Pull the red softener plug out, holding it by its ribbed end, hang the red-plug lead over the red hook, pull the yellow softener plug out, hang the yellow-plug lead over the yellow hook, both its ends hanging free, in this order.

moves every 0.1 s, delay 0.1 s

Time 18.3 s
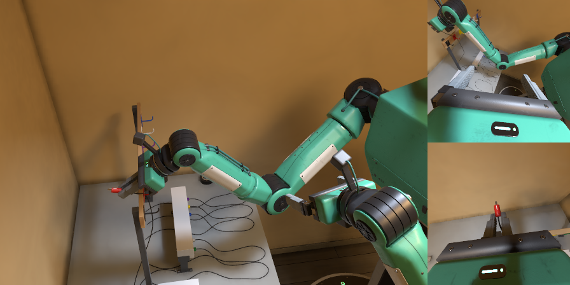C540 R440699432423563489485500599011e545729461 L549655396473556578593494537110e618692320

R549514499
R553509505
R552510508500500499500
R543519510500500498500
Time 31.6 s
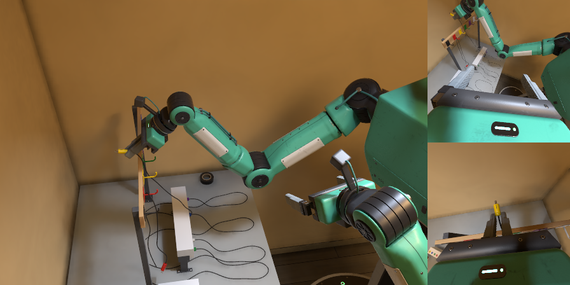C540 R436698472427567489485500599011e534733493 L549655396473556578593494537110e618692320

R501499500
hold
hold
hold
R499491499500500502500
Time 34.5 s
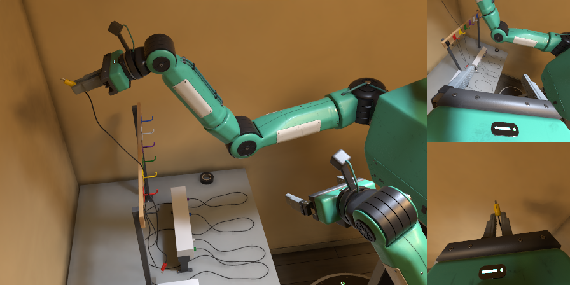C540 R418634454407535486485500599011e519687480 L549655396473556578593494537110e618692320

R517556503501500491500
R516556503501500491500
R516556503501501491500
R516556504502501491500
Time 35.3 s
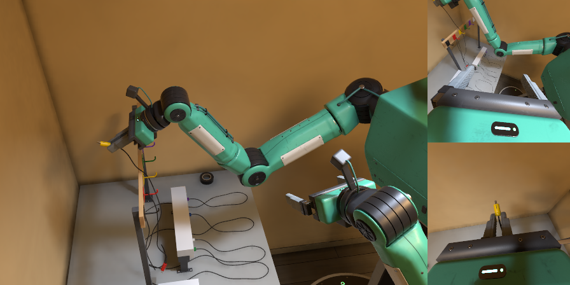C540 R431681456419557488486500599011e529720483 L549655397473556578593494537110e618692320

R517547480501500495500
R523541479501500496500
R532533482
R542522491500500498500
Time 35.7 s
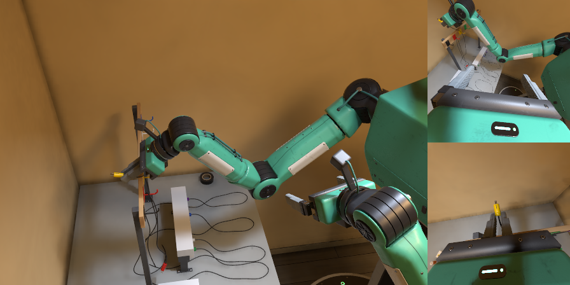C540 R439700447423563489486500599011e537733481 L549655396473556578593494537110e618692320

R549514499
R553509505
R552510508
R543519509500500498500
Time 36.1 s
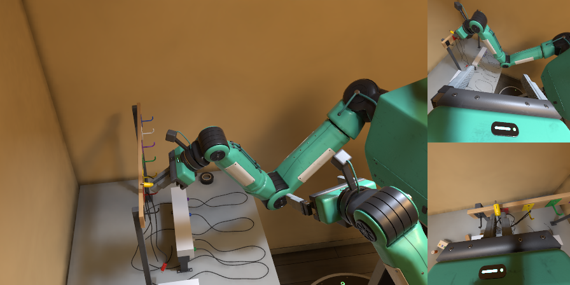C540 R460707447424564489486500599011e548745481 L549655396473556578593494537110e618692320

R532531509500500496500
R518544509501500494500
R507552509501500494500
R500555509501500494500
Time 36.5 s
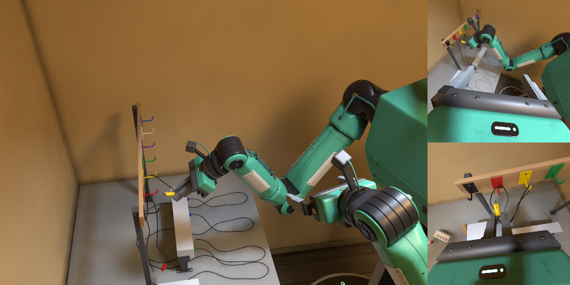C540 R471722451428568489486500599011e559756485 L549655396473556578593494537110e618692320

R498555508501500494500
R498555508501500493500
R498555508501500493500
R497555508501500494500
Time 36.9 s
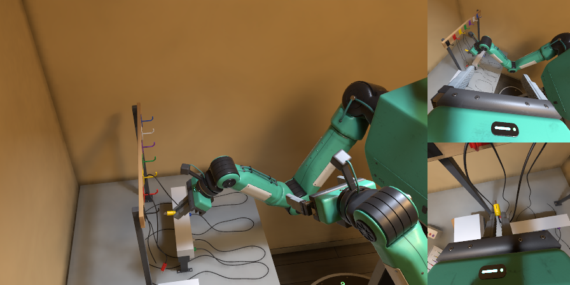C540 R470746454435575490486500599011e569763490 L549655396473556578593494537110e618692320

R496555508501500494500
R492553508501500495500
R487550508501500496500
R480547509500500497500
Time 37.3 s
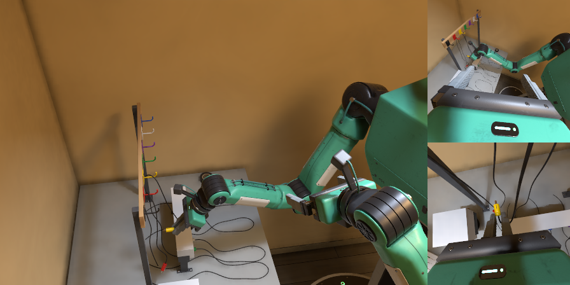C540 R467769457441580492486500599011e575767495 L549655396473556578593494537110e618692320

R476544509
R477540508500499500500
R482537505
R489533503
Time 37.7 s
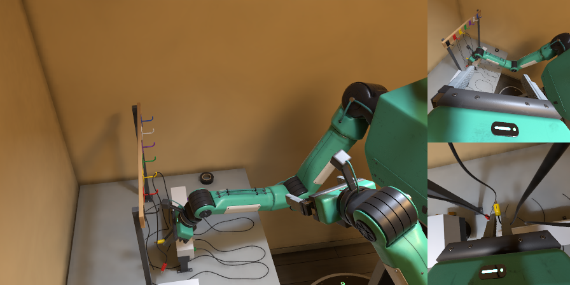C540 R457788460443582492486500599011e573766498 L549655396473556578593494537110e618692320

R495529501
R499521501
R500513500
R500505500
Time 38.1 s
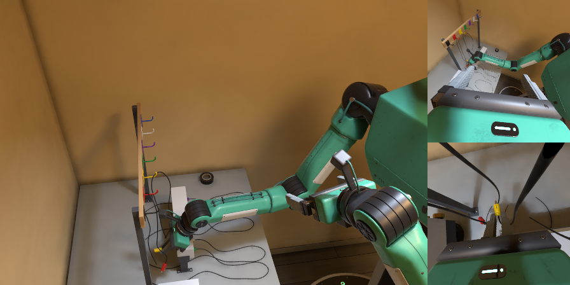C540 R455800460443582492486500599011e572766498 L549655396473556578593494537110e618692320

hold
hold
hold
R501499501
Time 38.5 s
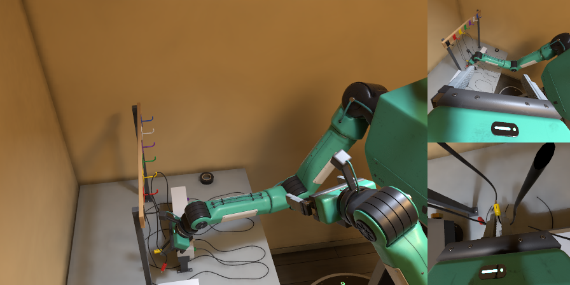C540 R454801460443582492486500599011e572766498 L549655396473556578593494537110e618692320

hold
hold
hold
hold
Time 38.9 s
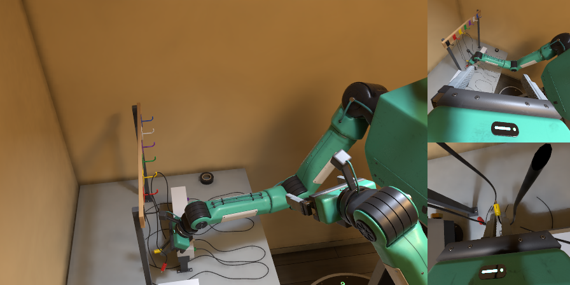C540 R454801460443582492486500599011e572766498 L549655396473556578593494537110e618692320

hold
hold
hold
hold
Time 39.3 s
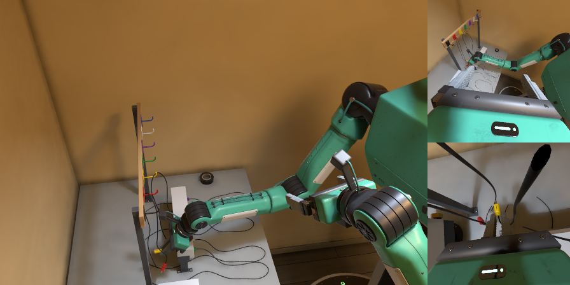C540 R454801460443582492486500599011e572766498 L549655396473556578593494537110e618692320

hold
hold
hold
R501499500500500500518
hold
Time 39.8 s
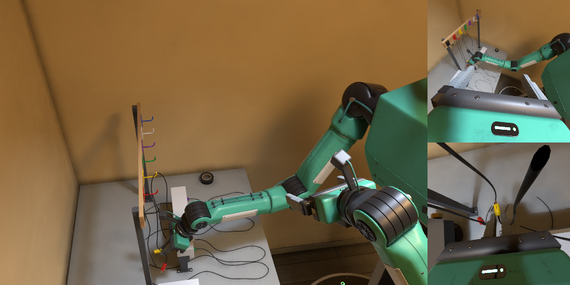C540 R454801460443582492486500599011e572766498 L549655396473556578593494537110e618692320

hold
hold
R502494501
R503487501
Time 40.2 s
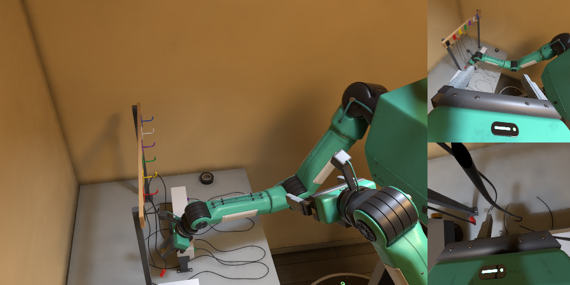C540 R454801460443582492486500599029e572766498 L549655396473556578593494537110e618692320

R507476502500500500510
R513464503
R521459504500500499518
R530461505
